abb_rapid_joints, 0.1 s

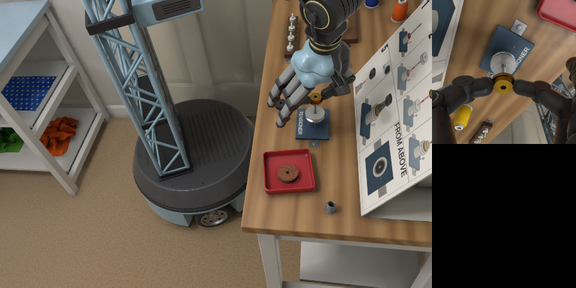R joints 74 37 12 101 -6 51 119, 339 -567 93, -2 16 -99, -100 -3 2, 25, tips 0 -26 158, 30 95 176, 0 22 160, -30 95 176. Torso joints 524. Camera 74 -1185 767, 1 65 -76, 96 -22 -17
MoveAbsJ [74.3,37.1,12.5,101.4,-5.9,50.9,118.6], vmax, fine, tool0;
g_MoveTo 24.8;
Set_thumb [0.0,-26.2,157.9];
Set_index [30.3,94.7,176.5];
Set_middle [0.0,21.9,160.0];
Set_ring [-30.3,94.7,176.1];
Set_torso [524.1];

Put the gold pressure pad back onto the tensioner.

MoveAbsJ [74.2,37.6,12.3,101.5,-5.9,50.3,118.6], vmax, fine, tool0;
g_MoveTo 10.2;
Set_thumb [0.0,-19.6,154.8];
Set_index [30.3,95.2,176.2];
Set_middle [0.0,11.9,155.6];
Set_ring [-30.3,95.3,175.9];
